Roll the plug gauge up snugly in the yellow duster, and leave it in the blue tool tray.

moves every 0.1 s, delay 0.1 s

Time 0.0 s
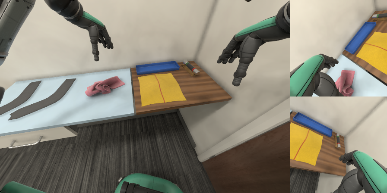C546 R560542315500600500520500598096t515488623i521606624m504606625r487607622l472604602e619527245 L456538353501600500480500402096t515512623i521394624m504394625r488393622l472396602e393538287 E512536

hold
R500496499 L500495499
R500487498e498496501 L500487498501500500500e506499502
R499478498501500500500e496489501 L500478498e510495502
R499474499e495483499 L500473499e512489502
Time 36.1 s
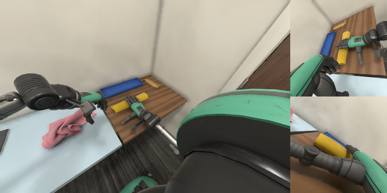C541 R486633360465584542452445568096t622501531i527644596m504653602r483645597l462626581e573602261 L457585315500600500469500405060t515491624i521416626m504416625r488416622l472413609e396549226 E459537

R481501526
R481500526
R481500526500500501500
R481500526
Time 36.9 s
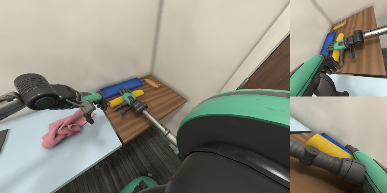C541 R470633382464583543452445568096t622501531i527644596m504653602r482645597l462623584e556605282 L457585315500600500469500405060t515491624i521416626m504416625r488416622l472413609e396549226 E459537

R494499508
hold
R500498500
R500496500
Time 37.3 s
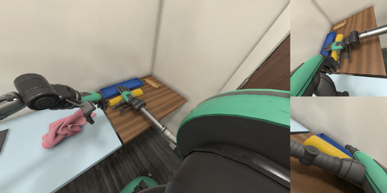C541 R468633385464583543452445568096t622501531i527644596m504653602r482645597l462623585e553604286 L457585315500600500469500405060t515491624i521416626m504416625r488416622l472413609e396549226 E459537

R500492500
R500487499
R501481499
R501476500499499499500
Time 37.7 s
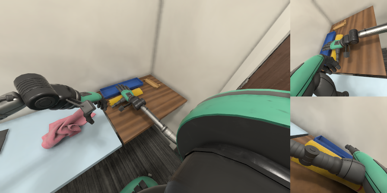C541 R468629384464583542453445568096t622501531i527644597m504653602r482645597l462623585e554604286 L457585315500600500469500405060t515491624i521416626m504416625r488416622l472413609e396549226 E459537

R503473500493498497500
R505473499488496494500
R507476498485495493500e516480534
R507479498483495493500
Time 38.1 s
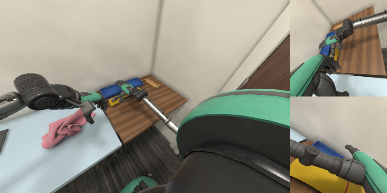C541 R469618384468589531447456572096t622501531i527644597m504653602r482645597l462623585e558600293 L457585315500600500469500405060t515491624i521416626m504416625r488416622l472413609e396549226 E459537

R507480498483495493500
R507481498484495493500
R506481498484495493500
R506482498485495493500
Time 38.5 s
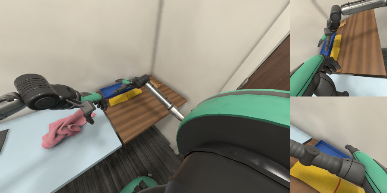C541 R472610382476597506438480576096t622501531i527644597m504653602r482645597l462623585e560592307 L457585315500600500469500405060t515491624i521416626m504416625r488416622l472413609e396549226 E459537

R505486499488496494500
R504490499491497496500
R502494499
hold
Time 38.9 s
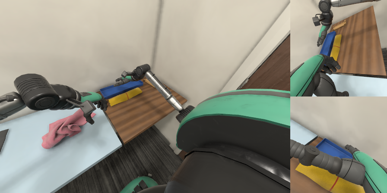C541 R475605381484598489434498575096t622501531i527644597m504653602r482645597l462623585e557586314 L457585315500600500469500405060t515491624i521416626m504416625r488416622l472413609e396549226 E459537

R500500500500500500500
hold
Rt497494517i498485515m500478517r503477518l505493509
R499501501t481486549i494447529m500445524r505454524l511475521
R498503502500501500500t455485569i495447525m500446518r504455519l510474520
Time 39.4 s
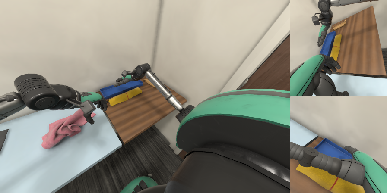C541 R475605381484598488434498575096t621501544i525635606m504640613r484632609l465620590e557586315 L457585315500600500469500405060t515491624i521416626m504416625r488416622l472413609e396549226 E459537

R498504504t427491565i497462511l505481512
R498504504500501500500t412509543i499489501m500489500r501487501
R498504503500501500500i500494500m500491500r500488500l501494503
R498505503500501500500t468512505m500495500r500495500l501493503
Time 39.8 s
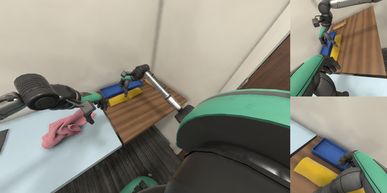C541 R474607382484598488435498576083t533493623i521588625m504594625r487593621l471595607e555586315 L457585315500600500469500405060t515491624i521416626m504416625r488416622l472413609e396549226 E459537

R499510502500501500500t491511500m499495500r500495500l501493502
R500515500t498510500m499495500r500497500l501497501
R500518499t500509501i500495500l500498500
R500519500t500501500i500500501m500498500
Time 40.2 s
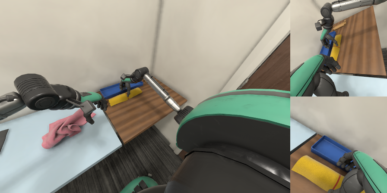C541 R473612383484598488435498576063t515507624i521584625m504586625r487585621l472588609e555587314 L457585315500600500469500405060t515491624i521416626m504416625r488416622l472413609e396549226 E459537

R500519500t500504500i500498500m500499500
R500517500t501516499i500493500m500496500
R500509500t500501500i500501500m500499501
R500503500t500496500i500504500m500501500
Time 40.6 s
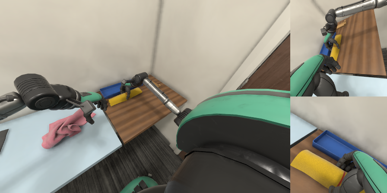C541 R473620383484598488435499576048t516517625i521578625m504583625r487585621l472587609e555589312 L457585315500600500469500405060t515491624i521416626m504416625r488416622l472413609e396549226 E459537

hold
hold
R500500500500499500500t500502500i500497500m500497500r500497500l500498500
R500500500500497500500t500509500i500491500m500491500r500492500l500492500
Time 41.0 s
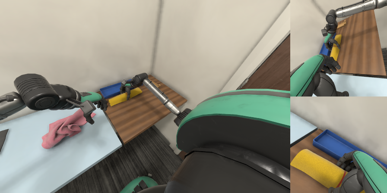C541 R473620383484598488435498576059t515510625i521584625m504584625r487585621l472587609e555589312 L457585315500600500469500405060t515491624i521416626m504416625r488416622l472413609e396549226 E459537

R500500500500496500500t500511500i500488500m500488500r500488500l500489500
R500500501500496500500t500511500i500488500m500488500r500488500l500489500
R500500501500496500500t500511500i500489500m500489500r500488500l500489500
R500500500500496500500t500505500i500494500m500495500r500495500l500495500
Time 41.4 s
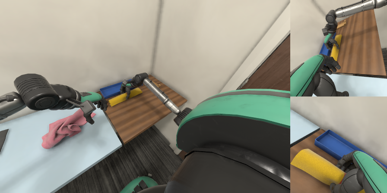C541 R473620383485598487431499572035t515521625i521571626m504571625r487571622l472574609e555588313 L457585315500600500469500405060t515491624i521416626m504416625r488416622l472413609e396549226 E459537

R500500500t500500499i500494499m500495500r500496500l500495500
Rt501520495i499488497m501494498r500494500l500494500
Rt503535488i499481494m501491496r500494500
R500498499t504546482i499476492m501489496
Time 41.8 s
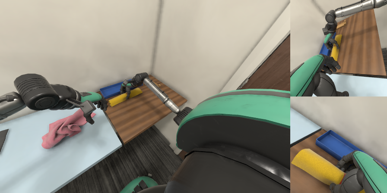C541 R473620383485598487429499570033t516520625i521569626m504568626r487566622l472566610e554588313 L457585315500600500469500405060t515491624i521416626m504416625r488416622l472413609e396549226 E459537

R500489499t504544482m500489496r501492497
R500479500
R500470502t503542484i499477492l501498500
R499466505t502538486i499477493r501495498
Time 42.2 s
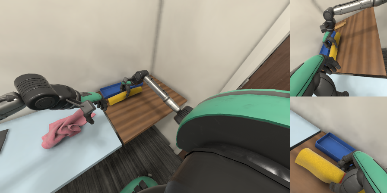C541 R473615383485598487429499570032t517521625i521570626m504568625r487565622l472564610e555587314 L457585315500600500469500405060t515491624i521416626m504416625r488416622l472413609e396549226 E459537

R494471515t501534489i500480494m501490497l500498500
R489481527t500530492i500482496m501491498r500497499
R485492536500499500500t499526493i500484496m501492498r500498499
R484498541t499524494i500485496m500493498l500499500
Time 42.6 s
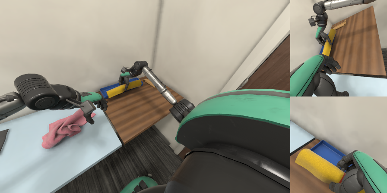C541 R470606392485598487429499570033t518520625i521569626m504567626r487565622l472562610e549582320 L457585315500600500469500405060t515491624i521416626m504416625r488416622l472413609e396549226 E459537

R484501542t499521495i500487497r500499500l500498500
R485501541t499519496i500488497m500494498
R487500534t499521495i500487497
R490499525t499523495i500486497m501493498r500498499
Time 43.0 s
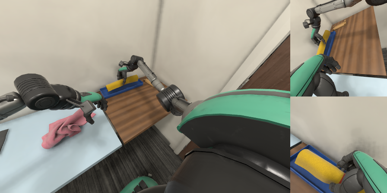C541 R463607409485598485428499570033t517520625i521569626m503567626r487565622l472562610e532569328 L457585315500600500469500405060t515491624i521416626m504416625r488416622l472413609e396549226 E459537

R495499513t499524495
Rt499526494
Rt499523495i500490497m500496497
Rt499520497i500491498m500497498
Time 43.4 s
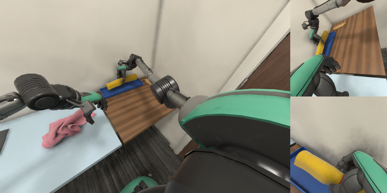C541 R461607414485598486428499570033t517517626i521566626m505564627r487563621l472561610e524560331 L457585315500600500469500405060t515491624i521416626m504416625r488416622l472413609e396549226 E459537

Rt498518497i500493498m499498498r500501501
R498498503500500500500t498516498i499495499
Rt498513498i499497499m499500498
hold
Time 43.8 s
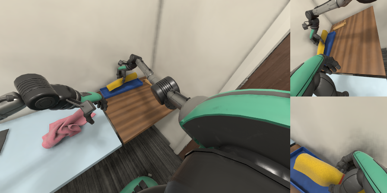C541 R461607414485598487428498570033t517516626i521565626m504563626r487564622l472560610e525561331 L457585315500600500469500405060t515491624i521416626m504416625r488416622l472413609e396549226 E459537

Rr500499500
Rm500500499
R499499503t500504500i500502500m499506501r500503500l500507500
Rm499509502r500505500
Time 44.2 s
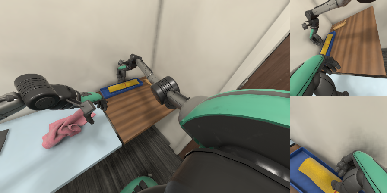C541 R461607414485598487428498570017t515528624i521563625m505558624r488561621l472561610e525561331 L457585315500600500469500405060t515491624i521416626m504416625r488416622l472413609e396549226 E459537

Rm499510502r500506500
Rm499511502
Rm499511502r500506501
Rm499512502r500506501
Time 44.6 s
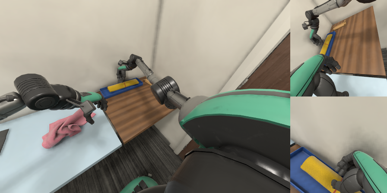C541 R461607414485598487428498570019t515529625i521565625m505560624r488563621l472567610e524561331 L457585315500600500469500405060t515491624i521416626m504416625r488416622l472413609e396549226 E459537

R499500503500501500500t500497500i500503500m498516502r500510501l500504500
R502501503500503500500t500491500i500509500m498522501r500516500l500509500
R506502502499505500500t500486500i500514500m498527500r500522499l500513500
R508502503499506499500t500486500i500514500m498527499r500521499l500513499
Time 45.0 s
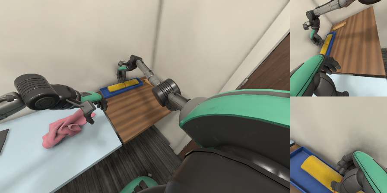C541 R462608414484598488430497571031t515523625i521571625m505568625r488573622l472574610e526563331 L457585315500600500469500405060t515491624i521416626m504416625r488416622l472413609e396549227 E459537

R509503504499506499500m497529497r500518498
R509503504499507500500m497525496r499511498
R508504503498506500500m496522496r499500500
R506507503498505500500m496516497r500492502
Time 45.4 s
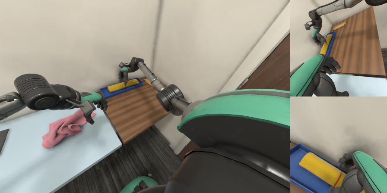C541 R466609413483598490436497577059t515512625i521582625m505589624r488594620l472584609e532569329 L457585315500600500469500405060t515491624i521416626m504416625r488416622l472413609e396549226 E459537

R504509504m496510498r500490502
R502511504m496505499
R502510502498501499500m497502500
R503507498m498500500
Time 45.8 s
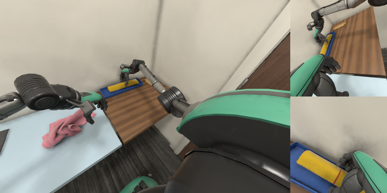C541 R467611413482598491439496579062t515511625i521582625m502595623r488584622l472584609e533571328 L457585315500600500469500405060t515491624i521416626m504416625r488416622l472413609e396549226 E459537

R505504494m500498501
R507501491m502491502
R507499489m503488502
R507499489m502490501
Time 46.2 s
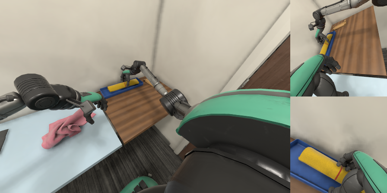C541 R470613410483598490439498579060t515511625i521582625m502590625r487583622l472584609e537573326 L457585315500600500469500405060t515491624i521416626m504416625r488416622l472413609e396549226 E459537

R506498493
R502494497m500497500
R498490502
R493491509
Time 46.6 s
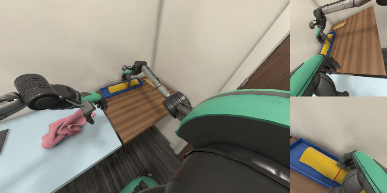C541 R471611408483598489439498579056t515511625i521582625m504583625r487583622l472584609e540576325 L457585315500600500469500405060t515491624i521416626m504416625r488416622l472413609e396549226 E459537

R489494514
R488497515
R491499512
R495500506
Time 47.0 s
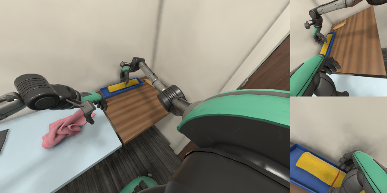C541 R467609414483598489439499579056t515511625i521582625m504582625r487583622l472584609e533570328 L457585315500600500469500405060t515491624i521416626m504416625r488416622l472413609e396549226 E459537

hold
Rm500503500
Rm500504500
R499502501
R499508502m500505500
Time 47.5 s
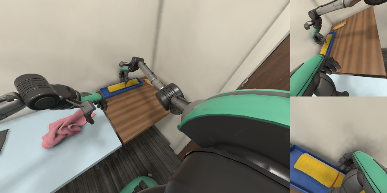C541 R467609414483598489439498579054t515511625i521582625m504580625r487583622l472584609e531568329 L457585315500600500469500405060t515491624i521416626m504416625r488416622l472413609e396549226 E459537

R498515503
R498518503m500506500
R498517502
R498517501m499508499
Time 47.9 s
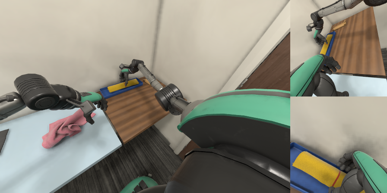C541 R466613415482598491439497579054t515511625i521582625m504579626r487583622l472584609e530569329 L457585315500600500469500405060t515491624i521416626m504416625r488416622l472413609e396549227 E459537

R498515500m499508499
R499513500m499509499
R499512500
Rm499508500
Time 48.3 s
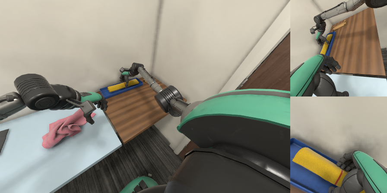C541 R466618415482598491440496580055t515511625i521582625m504581625r487583622l472584609e530570328 L457585315500600500469500405060t515491624i521416626m504416625r488416622l472413609e396549226 E459537

hold
hold
R499506501498498498500t500504500i500496500m500499501r500496500l500494500
R499506501498497498500t500510500i500490500m500491501r500490500l500488500
R498505501497496498500t500512499i500488500m500489500r500488500l500486500
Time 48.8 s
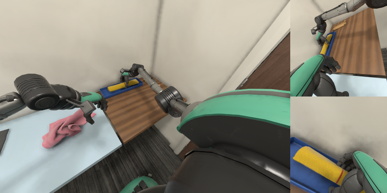C541 R467619415482598492439495579054t515512625i521582625m504581625r487582622l472583609e530571328 L457585315500600500469500405060t515491624i521416626m504416625r488416622l472413609e396549227 E459537

R499504499497496499500t500511500i500488500m500489500r500488500l500489500
R500505498498496499500t500510500i500495500m500495500r500495500l500495500
R501504498498497499500t500498500i500494500m500496500r500494500l500497500
R500504498498497499500t500508498i500494499r500494500l500497500
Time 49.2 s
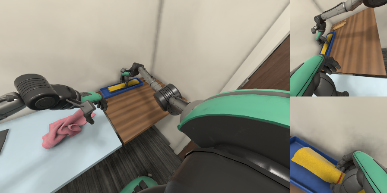C541 R466619415483598490435496576034t515521625i521571626m504570625r487569622l472568609e529568328 L457585315500600500469500405060t515491624i521416626m504416625r488416622l472413609e396549226 E459537

R500504498499497499500t502527492i500484496m500492498l500496500
Rt504543483i499477492m501489496
Rt504547480i499474491m501487495r501492497
R501504499
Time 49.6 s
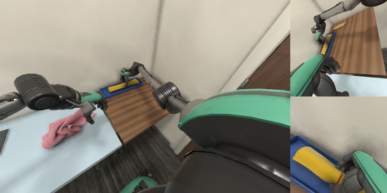C541 R466619415484598489433497574033t516521624i521570626m504569625r487567623l472564609e528566329 L457585315500600500469500405060t515491624i521416626m504416625r488416622l472413609e396549226 E459537

hold
Rm500486495l500499500
Rt503543482r500493498l500498500
Rt503541485i500475492m501487496r500494498
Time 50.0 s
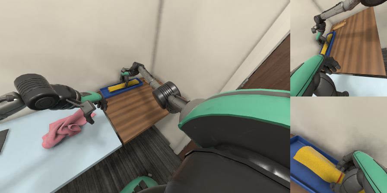C541 R466619415484598488432497574033t516522625i520570626m504569625r488566622l473564609e527566329 L457585315500600500469500405060t515491624i521416626m504416625r488416622l472413609e396549226 E459537

R501503499t502531490i501482495m501492497r500498499l500503501
R501501499t500512497i501496498m501501499r500505499l500511501
Rt499497500i501506500m500507500r500510500l500513501
Rt498494500i500507500m500508500r500510500l500511500
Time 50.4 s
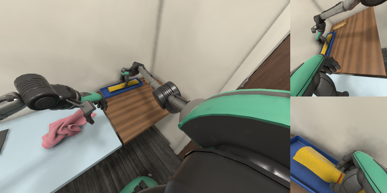C541 R466619415484598488432498574033t517522624i521571626m504570625r487568622l473567610e527566329 L457585315500600500469500405060t515491624i521416626m504416625r488416622l472413609e396549226 E459537

Rt498493500i500506500m500507500l500507499
R500499500t499496500i500503500m500507500
R500491500t500499500i500500499
R500481500i500499500
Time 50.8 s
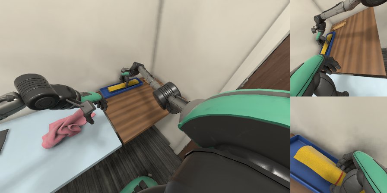C541 R467619414484598488432498574045t515516624i521578626m504576625r487578622l473579609e528567329 L457585315500600500469500405060t515491624i521416626m504416625r488416622l472413609e396549226 E459537

R500473500t500501500m500504500
R501470499
R507469495m500504501
R516470489
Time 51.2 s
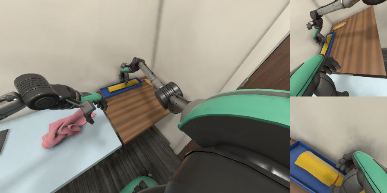C541 R467609414484598488433498574046t515517624i521577625m504578625r487578622l473579609e530566329 L457585315500600500469500405060t515491624i521416626m504416625r488416622l472413609e396549226 E459537

R528476481m500498500
R537481474499499500500m500496500e546518491
R541485470e550515488
R541486470
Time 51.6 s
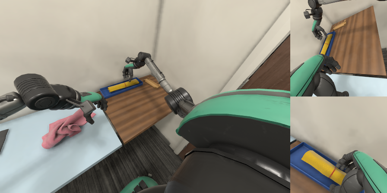C541 R477599407484598489433498574046t515517624i521577625m504579625r487578622l473579609e545573327 L457585315500600500469500405060t515491624i521416626m504416625r488416622l472413609e396549226 E459537

R542486470
R542486470
R541487471
R538487473499500500500
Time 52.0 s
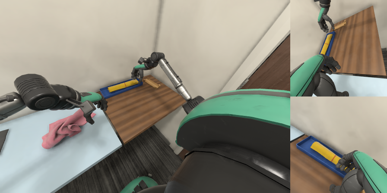C541 R495593394484598489432497574045t515517624i521577625m504577626r487578622l473579609e565577320 L457585315500600500469500405060t515491624i521416626m504416625r488416622l472413609e396549226 E459537

R530489478
R521492484
R511497491
R504499497
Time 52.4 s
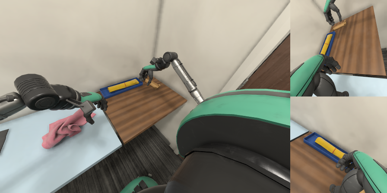C541 R508588385484598489432497574045t515517624i521577625m504577626r487578622l473579609e577578313 L457585315500600500469500405060t515491624i521416626m504416625r488416622l472413609e396549226 E459537

hold
hold
hold
hold
